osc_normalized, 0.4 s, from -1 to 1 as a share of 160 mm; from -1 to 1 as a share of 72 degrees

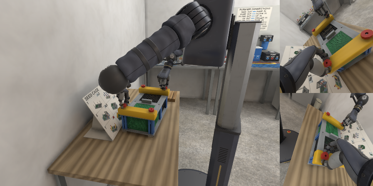R 315 -235 183, -1 0 -100, 17 99 0, 24, tips 15 27 124, 24 66 125, 7 66 126, -10 42 56, -22 42 51. L 444 122 183, 0 1 -100, -3 100 1, 24, tips 15 -26 124, 24 -65 125, 6 -66 125, -10 -42 56, -22 -42 51. Base. Camera -69 875 647, 43 -81 -40, -89 -46 -3

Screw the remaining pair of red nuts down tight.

[0.001, 0.009, 0.000, 0.001, 0.002, -0.350, 0.81, 0.000, 0.000, 0.000, 0.000, 0.000, 0.000, 0.000, 0.000, 0.000, 0.000, 0.000, 0.000, 0.000, 0.000, 0.000, 0.000, -0.002, 0.002, -0.001, 0.000, -0.372, 0.81, 0.000, 0.000, 0.000, 0.000, 0.000, 0.000, 0.000, 0.000, 0.000, 0.000, 0.000, 0.000, 0.000, 0.000, 0.000, 0.000, 0.000, 0.000]
